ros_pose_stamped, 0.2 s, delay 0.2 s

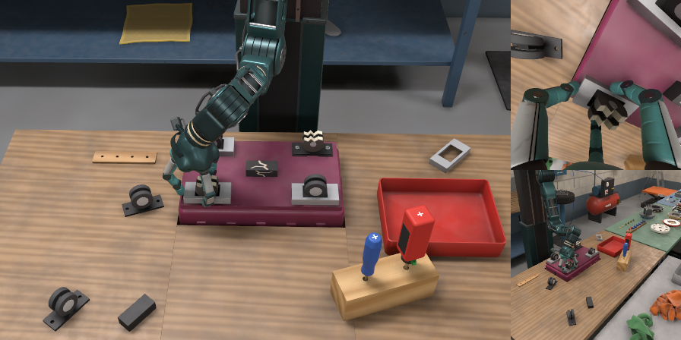R 428 -121 70, 0 0 -100, -10 99 0, 54, tips 0 -37 152, 29 17 152, -30 17 152. Base. Camera 1345 131 1096, -69 -10 -72, -13 99 -1
pose: {position: {x: 0.4280, y: -0.1208, z: 0.0698}, orientation: {x: -0.052, y: 0.999, z: 0.000, w: 0.001}}
gripper: {position: 0.0535}
thumb: {thumb_x: 0.0000, thumb_y: -0.0366, thumb_z: 0.1524}
index: {index_x: 0.0291, index_y: 0.0168, index_z: 0.1525}
middle: {middle_x: -0.0302, middle_y: 0.0175, middle_z: 0.1524}
base: {forward: 0.0000, left: 0.0000, turn_left: 0.000}

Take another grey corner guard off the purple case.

pose: {position: {x: 0.4281, y: -0.1208, z: 0.0748}, orientation: {x: -0.052, y: 0.999, z: 0.000, w: 0.001}}
gripper: {position: 0.0353}
thumb: {thumb_x: 0.0000, thumb_y: -0.0045, thumb_z: 0.1380}
index: {index_x: -0.0094, index_y: -0.0055, index_z: 0.1280}
middle: {middle_x: 0.0078, middle_y: -0.0045, middle_z: 0.1284}
base: {forward: -0.0003, left: 0.0000, turn_left: 0.000}
